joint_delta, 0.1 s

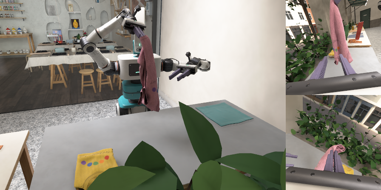R joints 136 29 -73 91 84 -90 38, 499 -73 1365, 85 22 -47, 35 -91 22, 4. L joints 78 80 -59 128 115 -29 -20, 466 130 1131, 54 -81 -22, -84 -54 -8, 49. Torso joints 284. Base. Camera 1498 -323 1478, -90 22 -38, 24 97 0

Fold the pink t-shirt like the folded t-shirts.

R514471469483465467548496 L523473467541320573710500 B500500500
